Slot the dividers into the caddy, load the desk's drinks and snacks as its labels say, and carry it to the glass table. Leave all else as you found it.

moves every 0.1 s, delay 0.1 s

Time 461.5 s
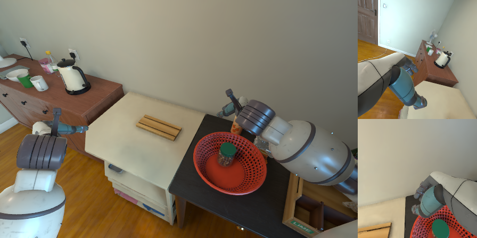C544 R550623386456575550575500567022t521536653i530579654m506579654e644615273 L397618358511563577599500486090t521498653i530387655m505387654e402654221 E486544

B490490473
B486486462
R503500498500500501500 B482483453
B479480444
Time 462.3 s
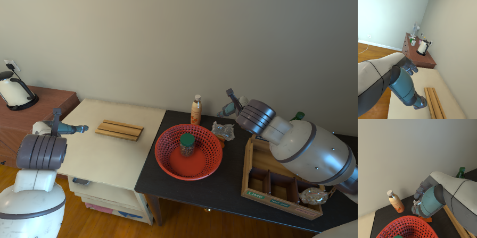C545 R550623386455574550575500567022t521536653i530579654m506579654e647615268 L397618358511563577599500486090t521498653i530387655m505387654e403654222 E486544

B468471417
B467471415
B466471415
B467471416
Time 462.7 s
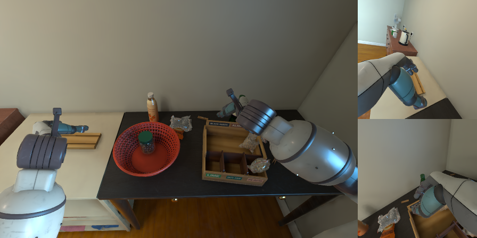C545 R550623386455574550575500567022t521536653i530579654m506579654e647615268 L397618358511563577599500486090t521498653i530387655m505387654e403654222 E486544

B468472418
B470473422
B472475427
B474477433
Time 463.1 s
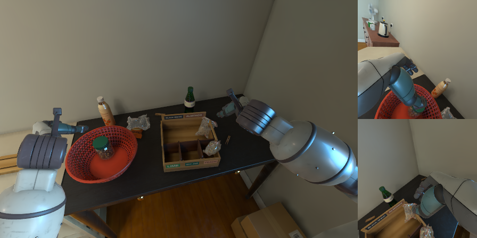C544 R550623386455574550574500567022t521536653i530579654m506579654e646615269 L397617358511563577599501486090t521498653i530387655m505387654e402654223 E486544

B477479439
B480481447
B484484456
B487488466
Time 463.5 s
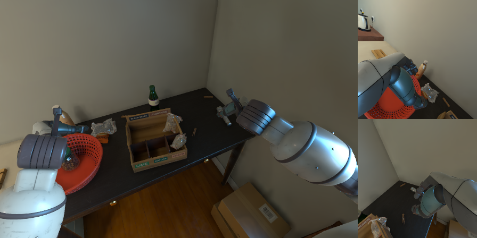C544 R550622386455574550574500567022t521536653i530579654m506579654e645615272 L397617358511563577599501486090t521498653i530387655m505387654e402654222 E486544

B491491476
B495495487
hold
hold
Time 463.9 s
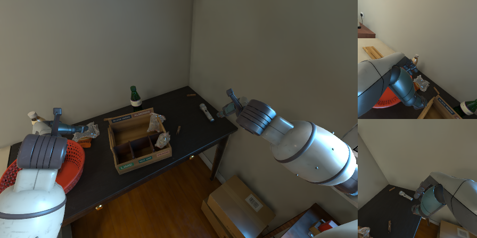C544 R550622386455574550575500567022t521536653i530579654m506579654e643615274 L397617358511563577599501486090t521498653i530387655m505387654e401654221 E486544

hold
hold
hold
hold
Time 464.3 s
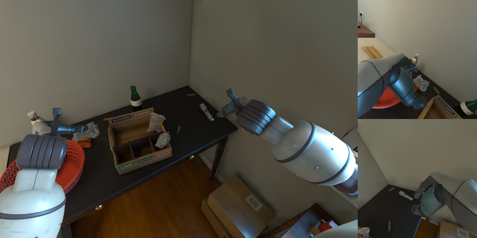C544 R550623386455574550575500567022t521536653i530579654m506579654e644615274 L397617358511563577599500486090t521498653i530387655m505387654e401654221 E486544

hold
hold
E501500
E516499
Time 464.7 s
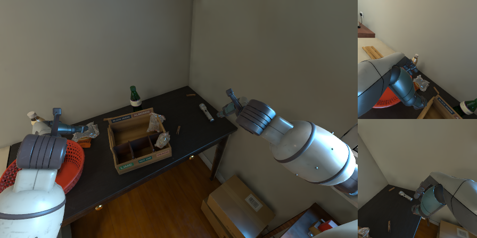C544 R550623386455574550575500567022t521536653i530579654m506579654e643615274 L397617358511563577599500486090t521498653i530387655m505387654e401654221 E486544

E542496
E570494
E583492
E573493
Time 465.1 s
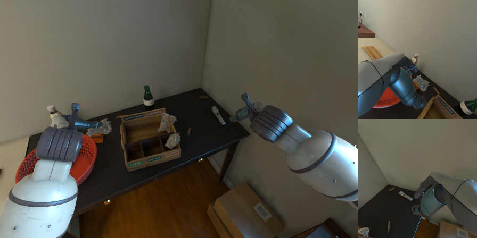C544 R577623375465574557585500553022t521536653i530579654m506579654e649615249 L421618374524563574595500469090t521498653i530387655m505387654e401654238 E496543

hold
hold
hold
hold
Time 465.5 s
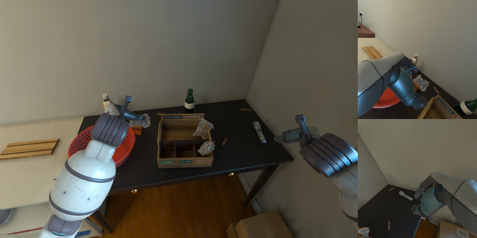C542 R605623357477574563594500534022t521536653i530579654m506579654e650616218 L452618387539563568587500450090t521498653i530387655m505387654e405654258 E508542

hold
hold
hold
L497509521497506504500t500502500i500498500m500498500
L494518541494512508500t500505500i500494500m500495500e479482528
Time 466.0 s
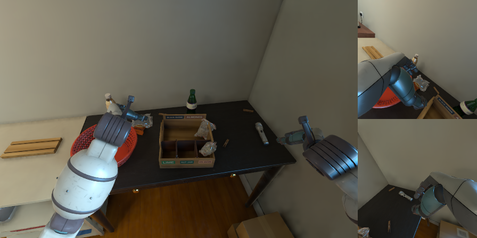C542 R605623356477574563594500534022t521536653i530579654m506579654e650616218 L452619390540564566585501448091t521498653i530387655m505386654e404654260 E508542

L492522553492515509500t500508500i500491500m500491500e475476536
L492523554492515509500t501510500i500490500m500490500e478474537
L493522553492516509500
L493522551492516510500
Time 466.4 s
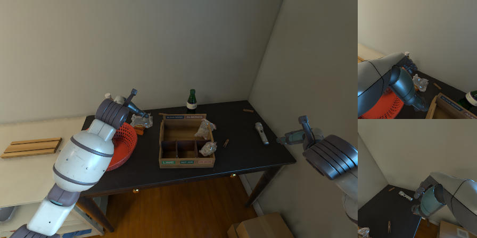C542 R605623356477574563594500534022t521536653i530579654m506579654e650616217 L450630410542577549572505430113t521509653i530374655m505375655e396643275 E508542

L494521551492515510500
L494521553493515510500
L494522553493515509500
L493524553492515509500e504469543
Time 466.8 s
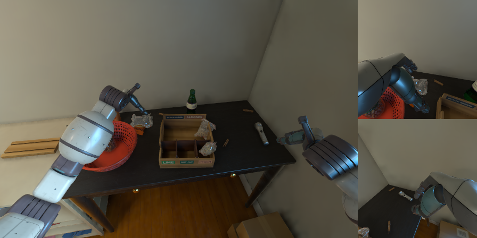C542 R605623356477574563594500534022t521536653i530579654m506579654e650616217 L447639431539587530554505416115t522510653i530374655m505375654e395633292 E508542

L494524551493515509500
L494524549493514509500
L496529541494512508500
L497533533496509506500
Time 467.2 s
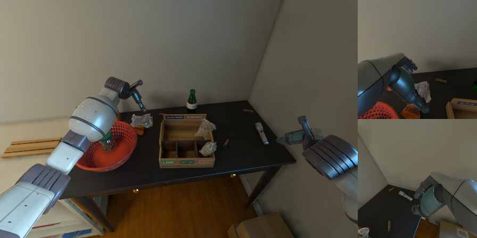C542 R605623356477574563594500534022t521536653i530579654m506579654e650616217 L445650450532594513536500407115t522510653i530374655m505375654e401620310 E508542

L499538519498505504500
L499537507
L500525501
hold
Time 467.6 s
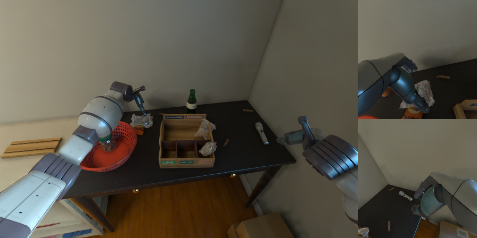C542 R605624356477574563594500534022t521536653i530579654m506579654e650616217 L444664454529595509531499405115t522510653i530374655m505375654e406620313 E508542

hold
hold
hold
hold
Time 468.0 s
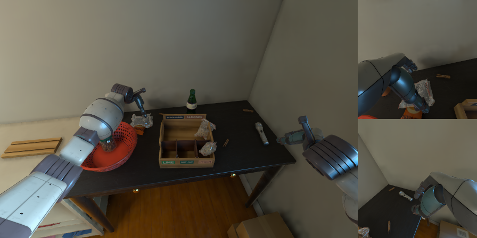C542 R605624356477574563594500534022t521536653i530579654m506579654e650616217 L444664455529595510532500405115t522510653i530374655m505375654e406620313 E508542

L501515502500501501500t500502500i500498500m500497500
L502531504500502502500t500504499i500496499m500495500
L504540505499502502500
L503536506500502502500
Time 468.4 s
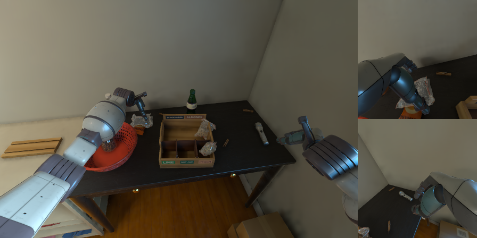C542 R605624356477574563594500534022t521536653i530579654m506579654e650616217 L445674456528596508530500404119t522513652i530371654m505370655e410621314 E508542

L502530504
L501526501500501501500
L500521500
L499520500e504500501
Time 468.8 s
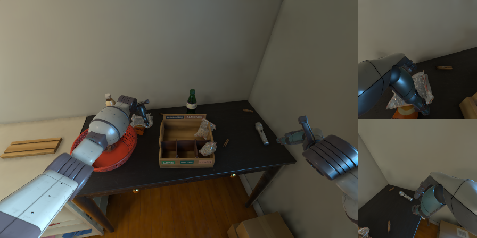C542 R605623356477574563594500534022t521536653i530579654m506579654e650616217 L445685457527596508528500404119t522513652i530370654m505370655e415622315 E508542

L500521499
L501519500
L501511500
L500504500
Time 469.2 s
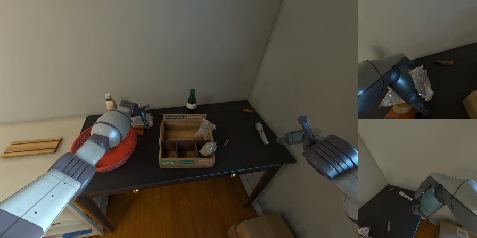C542 R605623356477574563594500534022t521536653i530579654m506579654e650616217 L445692457526596508528500404119t522513652i530370654m505370654e416622315 E508542

hold
hold
hold
hold
Lt500494501i500502500m500502500
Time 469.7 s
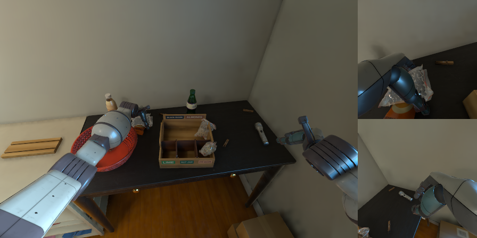C542 R605623356477574563594500534022t521536653i530579654m506579654e650616218 L445692457526596509528501404119t522513652i530370654m506370654e416622315 E508542

Lt500490501i500505501m500506500
Lt500488501i500508501m500509500
Lt500489500i500509500m500512500
Lt500489500i500510500m500513501
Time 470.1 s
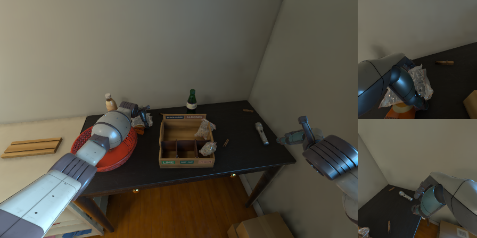C542 R605623356477574563594500534022t521536653i530579654m506579654e650616217 L445692457526596509528501404102t522501653i530380655m506376654e416622315 E508542

Lt500489500i500510500m500513501
Lt500489500i500510500m499513501
Lt500488500i500511500m499512500
Lt500487500i500511500m500512500
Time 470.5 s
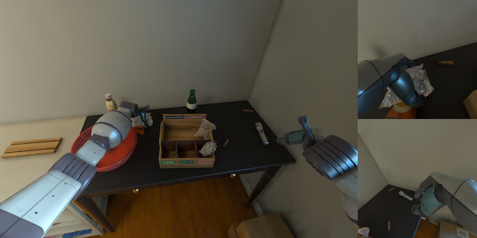C542 R605623356477574563594500534022t521536653i530579654m506579654e650616218 L445692457526596509528501404079t522489653i530392655m506388654e416622315 E508542

Lt500488500i500512500m500512500
Lt500502500i500512500m500512500
Li500507500m500512500
Li500498500m500512500
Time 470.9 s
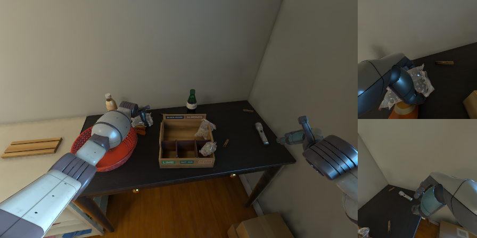C542 R605623356477574563594500534022t521536653i530579654m506579654e650616218 L445692457526596508528501404069t521489653i530402655m506398655e416622315 E508542

Lm500512500
Lt500499500m499512500
Lt500493500i500506499m499500499
Lt500487500i500510499m500500498
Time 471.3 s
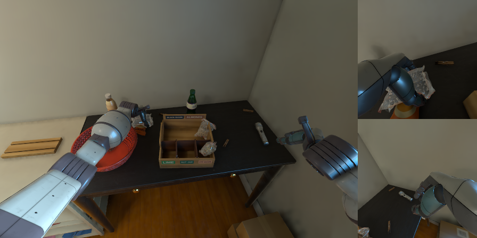C542 R605623356477574563594500534022t521536653i530579654m506579654e650616218 L445692457526596509528501404069t522491653i530399655m506404655e416622315 E508542

Lt501482499i500512499m500502498
Lt500483499i500509499m500504499
Lt500485499i500509499m500506500
Lt500486499i500509499m500506500
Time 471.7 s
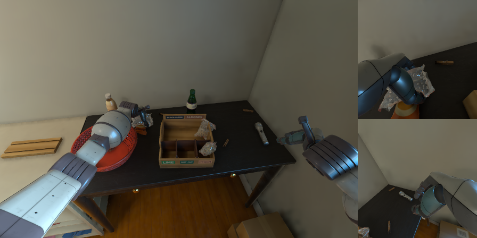C542 R605623356477574563594500534022t521536653i530579654m506579654e650616218 L445692457526596508528500404058t522483653i530406654m506404654e416622315 E508542

Lt501486499i500509500m500506500
Lt501486499i500509499m500507499
Lt501486499i499509499m500507499
Lt501486499i499510499m500507499
Lm500507499
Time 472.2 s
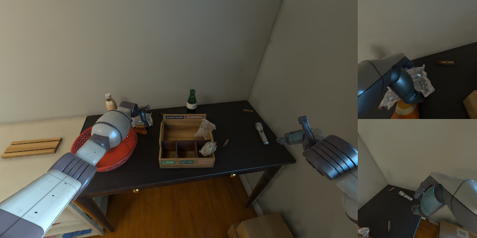C542 R605623356477574563594500534022t521536653i530579654m506579654e650616218 L445692457526596508528500404054t522481653i530408654m506406654e416622316 E508542

Lt500486498i500510499m500507499
Lt500486498i500510498m500507499
Lm500507499
Lt500487498i500510498m500507499
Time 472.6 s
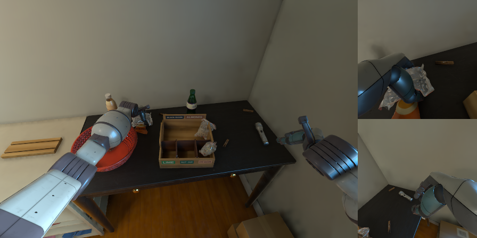C542 R605623356477574563594500534022t521536653i530579654m506579654e650616218 L445692457526596508528500404048t522478653i530411654m506408654e416622316 E508542

hold
Lt501487498
Lm500505499
hold
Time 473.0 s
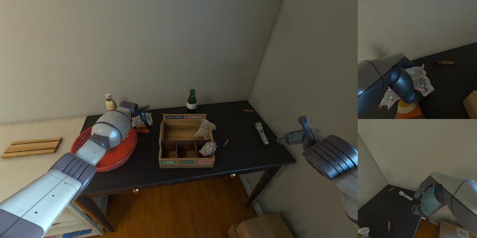C542 R605623356477574563594500534022t521536653i530579654m506579654e650616218 L445692457526596508528500404044t522477653i530411654m506411654e416622316 E508542

Lt501487499i500510499
hold
Lm500505499
Lt501486498i500510498
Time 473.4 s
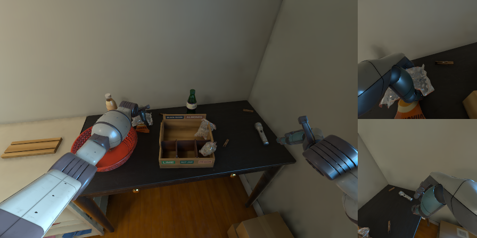C542 R605623356477574563594500534022t521536653i530579654m506579654e650616218 L445692457526596508528500404042t522476653i530413655m506413654e416622316 E508542

Li500510498m500506499
Li500510498
hold
Lt500486498i500510498
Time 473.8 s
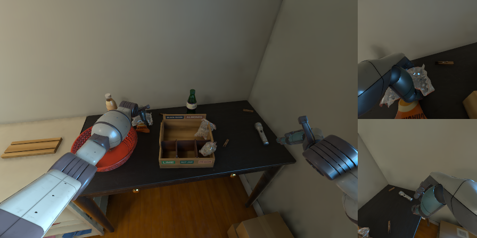C542 R605623356477574563594500534022t521536653i530579654m506579654e650616218 L445692457526596508528500404040t522475653i530414654m506414654e416622316 E508542

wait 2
Lm500505499
Lt500486497
Li499509498
hold
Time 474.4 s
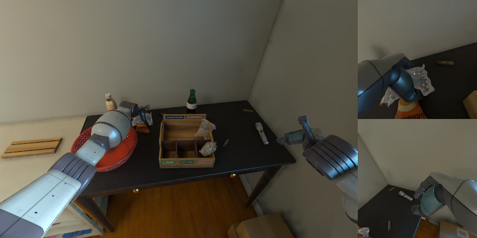C542 R605623356477574563594500534022t521536653i530579654m506579654e650616218 L445692457526596508528500404037t522474653i530416654m506416653e416622316 E508542

Lt500486498
hold
L500502500
L500498500i500509498
L500492500m500504499
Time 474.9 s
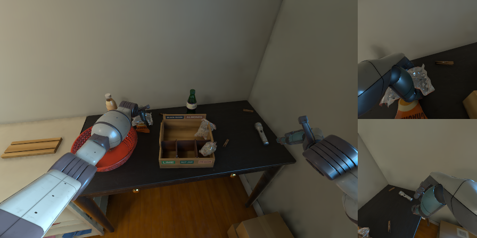C542 R605623356477574563594500534022t521536653i530579654m506579654e650616218 L445692457526596508528500404036t522473653i529416654m506416653e416622315 E508542

L500488500t500486497
L500484500t500491499i500507499m500503500
L500480500t500495500i500504500m500502501
L500475500t500494499i500505499m500502500
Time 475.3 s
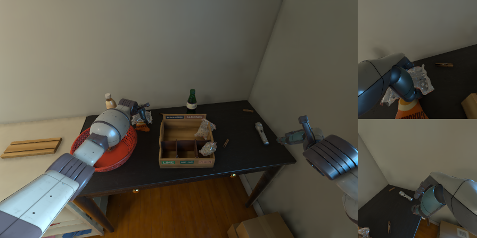C542 R605623356477574563594500534022t521536653i530579654m506579654e650616217 L445687457527596508528500404035t521472653i529416654m506417654e414622314 E508542

L500470500t501491498i500507498m500504499
L499467500t501489498i500509498
L500466500t501487498m500505499
L500465500t501486498i500510499
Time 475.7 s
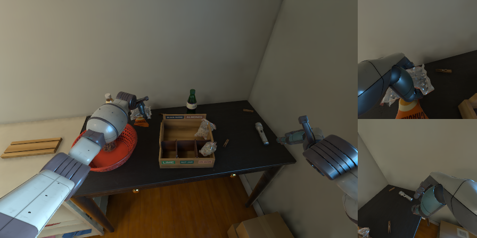C542 R605623356477574563594500534022t521536653i530579654m506579654e650616217 L445674457526596508528500404034t522473653i529417654m506418654e410620315 E508542

L500465500t501485497i500511498m500505499e490491504
L500467500t501485497e490490504
L500480499i500512497m500505498
Lt501485497
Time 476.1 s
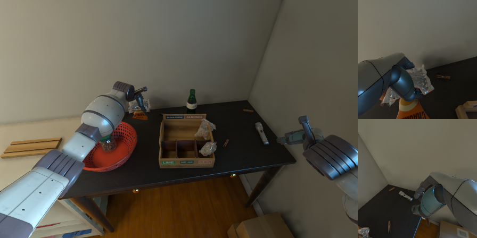C542 R605623356477574563594500534022t521536653i530579654m506579654e650616217 L445661457526596508528501404032t522471653i529417655m506419654e407617316 E508542

hold
L500500501m500504499
hold
hold
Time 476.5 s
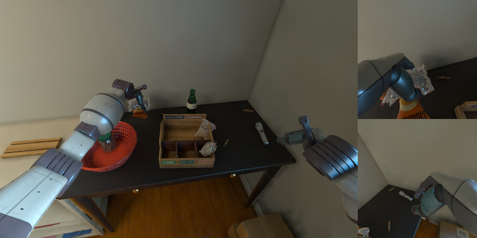C542 R605623356477574563594500534022t521536653i530579654m506579654e650616217 L445660457527596508528500404032t522471653i529418655m506420654e407617316 E508542

L500500499
hold
hold
hold
Lt501485497
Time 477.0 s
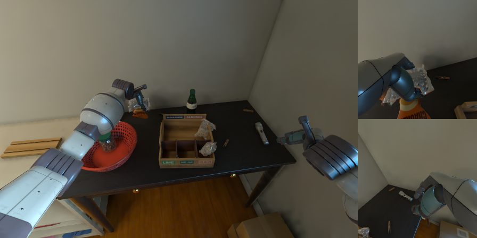C542 R605623356477574563594500534022t521536653i530579654m506579654e650616217 L445660457527596508528500404031t522471653i529419655m506420654e407617316 E508542

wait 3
Lm500504499
hold
hold
Lt501485497
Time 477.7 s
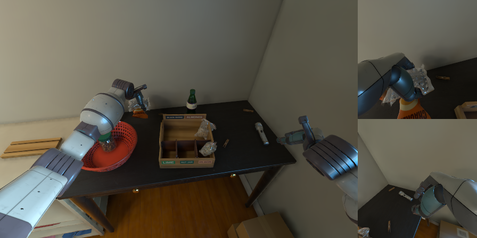C542 R605623356477574563594500534022t521536653i530579654m506579654e650616217 L445660457527596508528500404030t522471653i529419655m506420654e407617316 E508542

hold
hold
hold
Lm500504498
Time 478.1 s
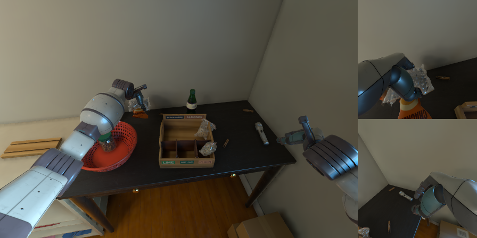C542 R605623356477574563594500534022t521536653i530579654m506579654e650616217 L445660457527596508528500404028t522470653i529420654m506421654e407617316 E508542

hold
hold
Lm500504499
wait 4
R486502506499499505500t500497500i500503500m500503500 L506485495500497500500
R473504512498499510500t500494500i500506500m500507500 L512472490500494500500
R466504515498499512500t500491500i500509500m500510500e480522527 L518465487500493500500t500486497i501509498
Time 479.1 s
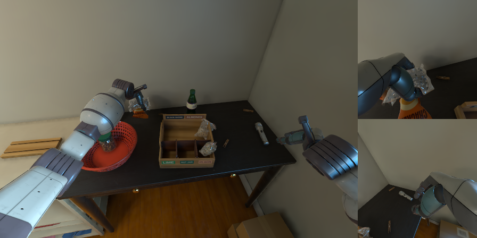C542 R601624358473574562594505535025t521535653i530581654m506581654e646620221 L447657455527596509531500405028t522469653i529421654m506421654e406617315 E508542

R466504515497499512500t500489500i500511500m500511500e480519526 L519470485499493501500
R466504516497498512500t500489500i500511500m500511500e479519525 L524475483499492501500i500509498m500504499
R466504516498498513500t500490500i500509500m500509500e478519524 L527478481499491500500t501486497
R466506515498498513500e478519523 L531488478499490500500
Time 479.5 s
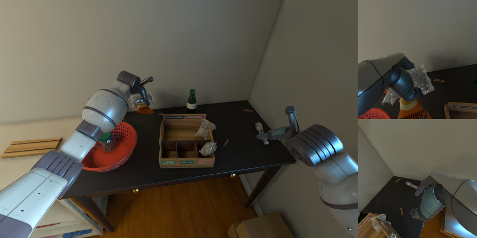C542 R587625365460570559591522536052t521522654i530594654m506595654e638628232 L455645450525596512541501409027t521469653i530421654m506421654e408619315 E508542

R466505515498499512500e477518523 L532491477499490500500m500504499
R466503516498499512500e476516522 L533492477500490500500t501485497
R466504515497498512500 L532495477499490500500
R466505515497498513500 L533498476499491501500i500509497m500505498
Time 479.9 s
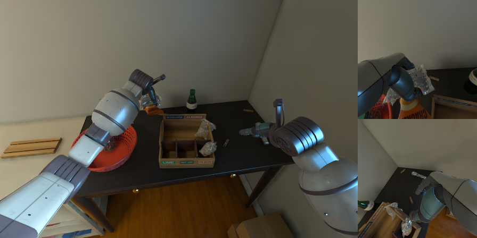C542 R572627371446563556584539537060t521518653i530598654m506598654e628635241 L468641440524596516554501416026t521469653i529422654m506421654e414624312 E508542

R466505515498499513500 L533497477499491501500
R466505515498499512500 L534497477499490500500i500509498
R466505515498498512500e476511517 L534497476499490500500
R466505516498498512500e477509516 L533497476499490501500
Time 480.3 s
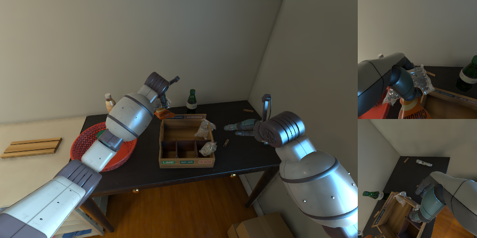C542 R557628377434555552575555537060t521518654i530598654m506598654e617641249 L481640431522596519565500424026t521468653i529422654m506422654e424629312 E508542

R466506515498499512500e475510515 L533497477499490501500
R466505515498499513500e473511514 L534497477499490500500t501485497
R465506515497499513500e472510513 L531497478499491500500
R466505516498499512500e472509513 L521498486i500509498
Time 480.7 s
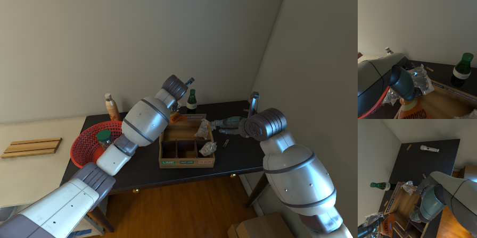C542 R542630383424543549563568537060t521518654i530598654m506598654e606645255 L494639421519596521575500434025t521468653i529422654m506422654e434632311 E508542

R468504515498499511500 L508497495
R479504509499499507500 Lm500505499
L499500500499500500500i500509497
R500499500 Lt501485497
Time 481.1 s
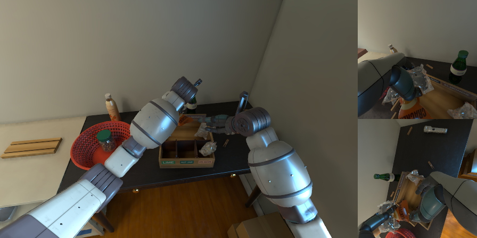C542 R530631388418535546553577536060t521518654i530598654m506598654e599647258 L498639419518596521577500436024t521468653i529423654m506422654e437632311 E508542

R502500499500500500500
Li500509498
R500500500
R499500500
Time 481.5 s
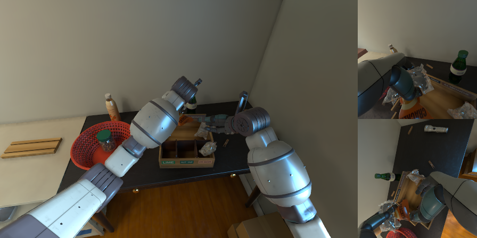C542 R530631388418534546553577536060t521518654i530598654m506598654e599647258 L498639419518596521577500436024t521467653i529423654m506423654e436632311 E508542

R500499499 Lm500505498
hold
hold
L500499500
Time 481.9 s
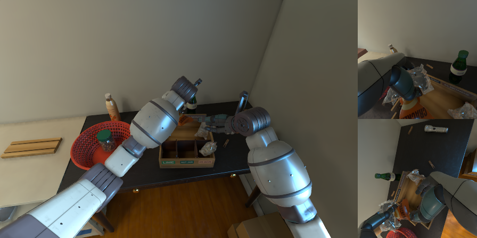C542 R531631388418535546553577536060t521518654i530598654m506598654e599647258 L498639419518596521577500436023t521467653i529424654m506423654e436632311 E508542

L500499500500499500500t501485497
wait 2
R500500500
Lt501484496
Li500510497
hold
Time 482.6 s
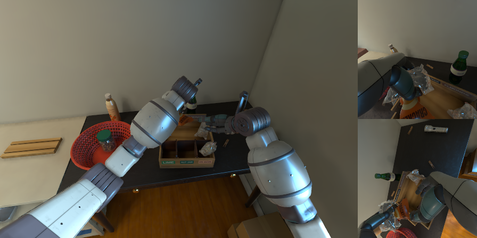C542 R531631388418535546553577536060t521518654i530598654m506598654e599647258 L498639419518596521577500436022t521467653i529424654m506424654e437632311 E508542

hold
hold
hold
hold
hold
hold
hold
hold
hold
hold
hold
hold
hold
Lm500505499
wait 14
R491506507498503503500
R481512513495505505500
R475515517494506506500
